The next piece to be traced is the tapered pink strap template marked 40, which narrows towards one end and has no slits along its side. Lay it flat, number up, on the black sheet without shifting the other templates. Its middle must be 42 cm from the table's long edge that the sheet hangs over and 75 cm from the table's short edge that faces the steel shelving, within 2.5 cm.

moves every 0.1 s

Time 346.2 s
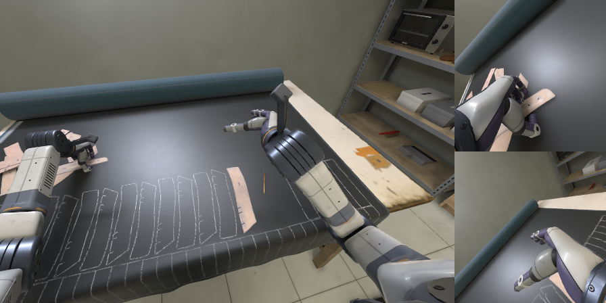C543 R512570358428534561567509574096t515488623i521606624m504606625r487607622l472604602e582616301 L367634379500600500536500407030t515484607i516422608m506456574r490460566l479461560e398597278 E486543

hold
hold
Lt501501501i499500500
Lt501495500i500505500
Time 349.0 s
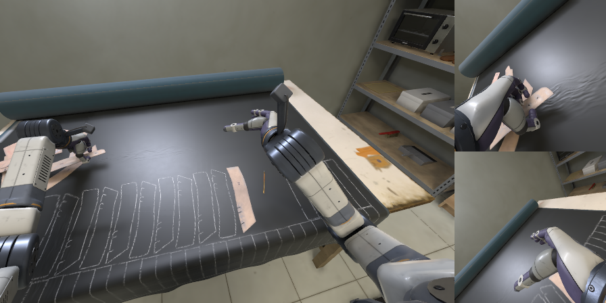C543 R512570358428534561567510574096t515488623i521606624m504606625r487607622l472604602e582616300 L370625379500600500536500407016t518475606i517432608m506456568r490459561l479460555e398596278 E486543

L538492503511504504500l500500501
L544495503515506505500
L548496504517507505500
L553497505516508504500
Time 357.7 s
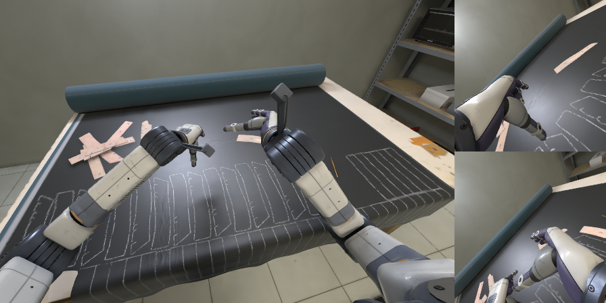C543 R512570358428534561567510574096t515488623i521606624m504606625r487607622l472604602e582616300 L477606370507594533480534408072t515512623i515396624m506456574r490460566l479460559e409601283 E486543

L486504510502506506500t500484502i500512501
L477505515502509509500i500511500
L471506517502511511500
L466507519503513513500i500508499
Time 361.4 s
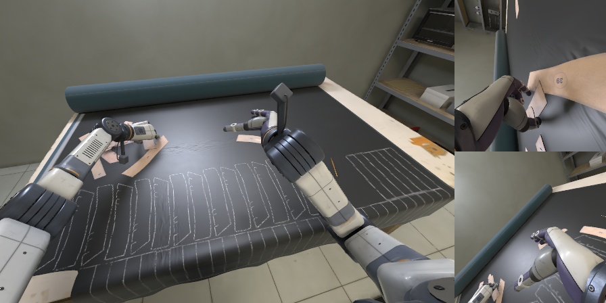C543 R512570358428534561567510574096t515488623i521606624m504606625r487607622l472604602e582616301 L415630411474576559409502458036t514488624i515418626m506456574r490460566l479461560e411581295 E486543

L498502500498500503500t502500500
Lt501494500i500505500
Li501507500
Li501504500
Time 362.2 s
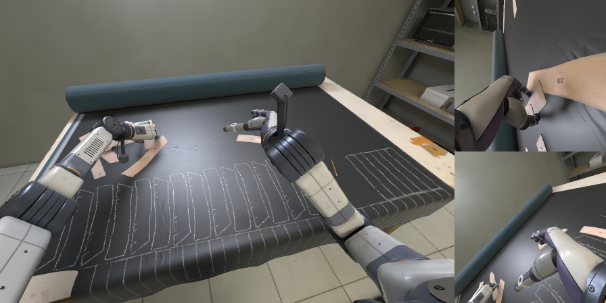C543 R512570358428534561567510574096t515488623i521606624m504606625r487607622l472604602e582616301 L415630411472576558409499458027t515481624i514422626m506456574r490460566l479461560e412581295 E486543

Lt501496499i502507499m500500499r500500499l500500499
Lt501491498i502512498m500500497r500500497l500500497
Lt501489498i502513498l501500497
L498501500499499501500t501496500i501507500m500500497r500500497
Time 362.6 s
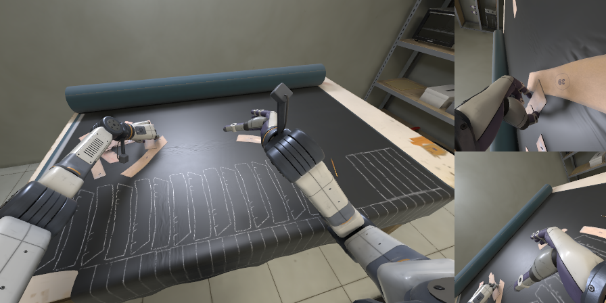C543 R512570358428534561567510574096t515488623i521606624m504606625r487607622l472604602e582616301 L415630411472576558409499458018t514475623i515428625m506456571r490460564l479461557e412581295 E486543

L498501499499497501500t501497500i501505500m500500497r500500497l501499498
L498501499500495501500t501496500i501506499m500500497l500500498
L497502499500494500500t501495500i500506499m500500497r500499498l500500498
L498502499500492500500m500500497r500499498l500499498
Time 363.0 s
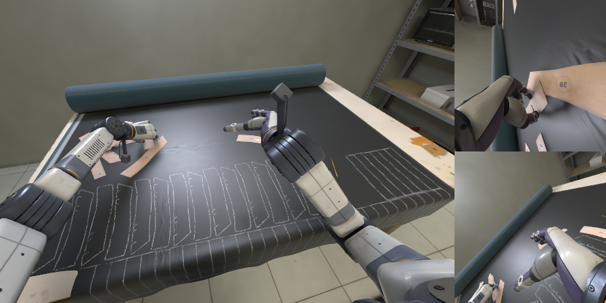C543 R512570358428534561567510574096t515488623i521606624m504606625r487607622l472604602e582616300 L415630411469576557411498454018t514475624i515429625m506456568r490460561l479460555e410581294 E486543

L497502498500490500500t501498500i500503500m500500499e489498497
L498503498499490500500t501500500i501501500
L497502498499490500500t501501500i501500500m500500502r500500501l500501501
L497502498499491500500t500502500m500500503r500500502l500501502
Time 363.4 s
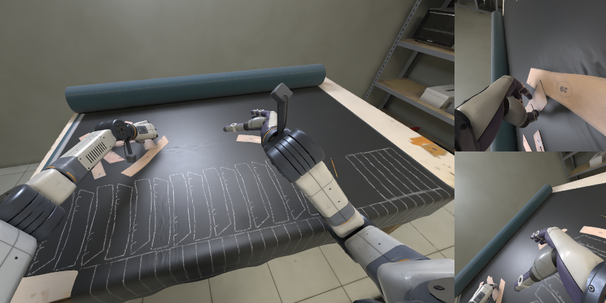C543 R512570358428534561567510574096t515488623i521606624m504606625r487607622l472604602e582616301 L414630410462576552417498444015t515473624i515430625m506456567r490459559l479459553e406580293 E486543

L497503499500493500500m500500503r500500503l500501503
L497503499500496500500t500502500i500501500m500500503
Li500500501r500500502
Lm500500502l501500501
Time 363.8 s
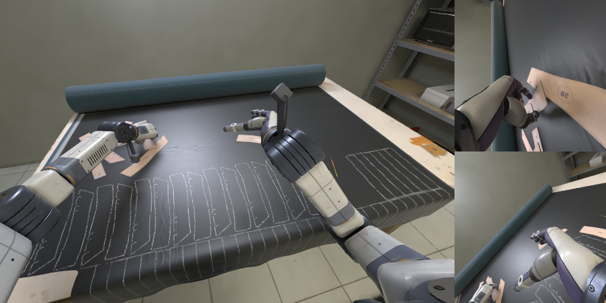C543 R512570358428534561567510574096t515488623i521606624m504606625r487607622l472604602e582616301 L413630410458576550422498437017t515475624i515429625m506457570r490459562l478460556e405580292 E486543

Lr500500501
Lt500501500l500500501
L499503500499499500500m500500501r500500501
L498503500499498500500
L498503500499496500500
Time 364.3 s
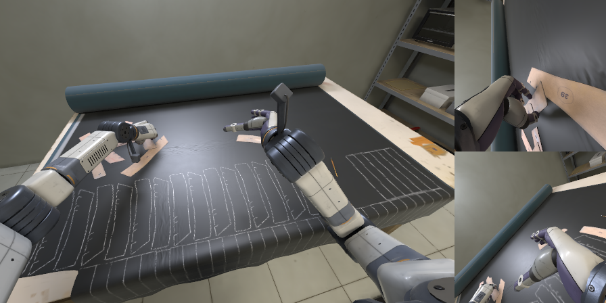C543 R512570358428534561567509574096t515488623i521606624m504606625r487607622l472604602e582616301 L413630409458577549423499436018t514476624i515429626m507457572r490459564l478460558e405580292 E486543

L497503500500495500500l501500501
L497503499500493501500
L497503499499493501500
L497503499499493500500i501501499
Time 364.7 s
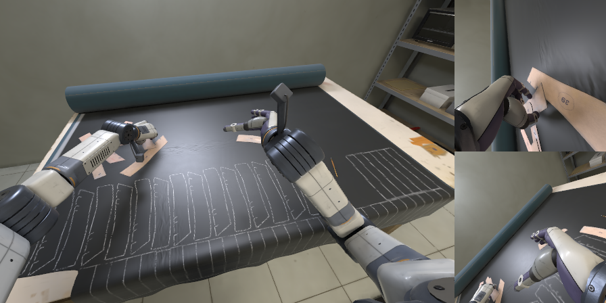C543 R512570358428534561567509574096t515488623i521606624m504606625r487607622l472604602e582616301 L413630409454576545429498430019t514476624i515428626m507457572r490459564l479460558e405580292 E486543

L497503499499493500500
L497503498500494500500
L498503498499495501500
hold
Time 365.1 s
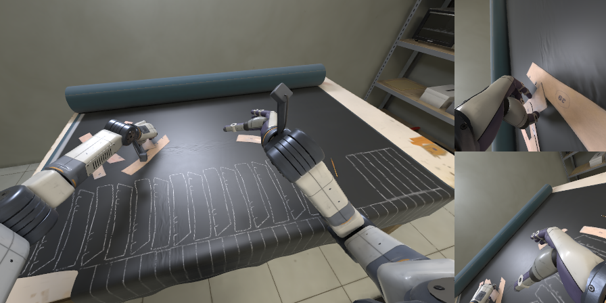C543 R512570358428534561567510574096t515488623i521606624m504606625r487607622l472604602e582616301 L412630408451576542434498425019t514476624i515427625m507457572r490459564l479460558e405580292 E486543

L499503500499498500500
Lt500502500
hold
hold
L498497499i500499500
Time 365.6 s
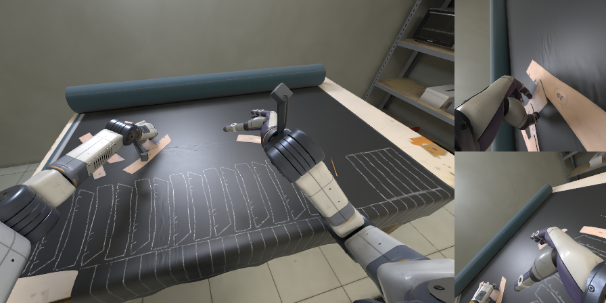C543 R512570358428534561567510574096t515488623i521606624m504606625r487607622l472604602e582616301 L412630409450577541435499424020t514478624i515429625m507457572r490459564l479460558e405580292 E486543

L498491498m500500501
L497482492499499498500t501501500r500500501
L498475483499499495500t501505501i500495501m500500501
L494470469498498491500t501509501i500492501m500500501r500500501l500501501
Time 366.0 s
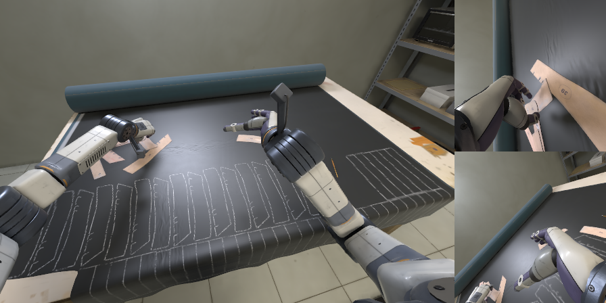C543 R512570358428534561567510574096t515488623i521606624m504606625r487607622l472604602e582616300 L412625406451578540435499424021t515478624i515428625m507457573r490459565l479460559e400578289 E486543

L493468458498497488500t500507500i500494500
L491467452497496486500t500510500i500491500e456491462
L491468451497496486500t500504500i500496500e460488462
L492471455497497487500t500509500i500491500
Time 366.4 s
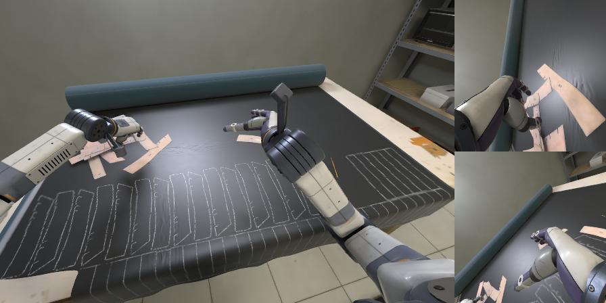C543 R512570358428534561567510574096t515488623i521606624m504606625r487607622l472604602e582616300 L409611387465587535440508420038t515490625i515417626m507457574r490459566l479461559e383574275 E486543

L494476462497498489500t500505500i500496500
L496482472497498491500t500507500i500493500
L497487480498498494500
L498494490t500503500
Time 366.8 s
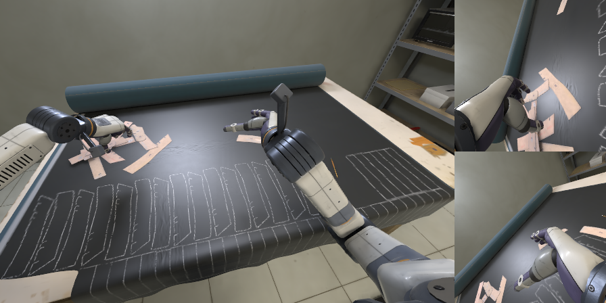C543 R512570358428534561567510574096t515488623i521606624m504606625r487607622l472604602e582616300 L407604376474591532443513419048t515496625i515410626m507457574r490459566l479461559e375572265 E486543

L499498496499500499500
L500500500
hold
hold
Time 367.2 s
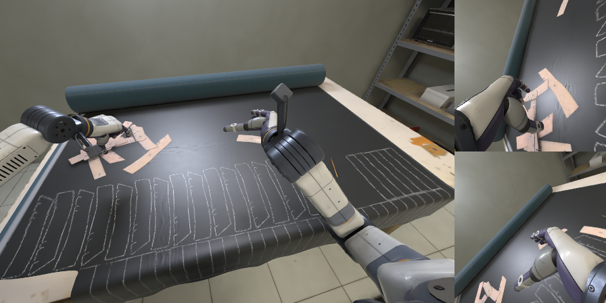C543 R512570358428534561567510574096t515488623i521606624m504606625r487607622l472604602e582616300 L407603374475592531444513418051t515498625i515409626m507457574r490459566l479461559e375572264 E486543

hold
hold
L501500500
hold
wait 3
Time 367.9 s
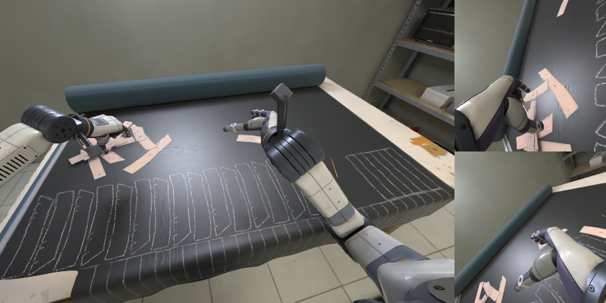C543 R512570358428534561567510574096t515488623i521606624m504606625r487607622l472604602e582616300 L407603374475592531444513418051t515498625i515409626m507457574r490459566l479461559e375572264 E486543

hold
hold
hold
hold
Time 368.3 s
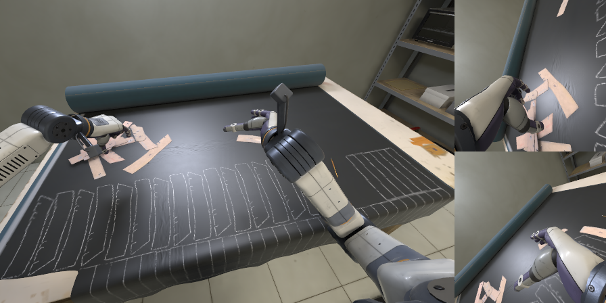C543 R512570358428534561567510574096t515488623i521606624m504606625r487607622l472604602e582616300 L407603374475592531444513418051t515498625i515409626m507457574r490459566l479461559e375572264 E486543

done
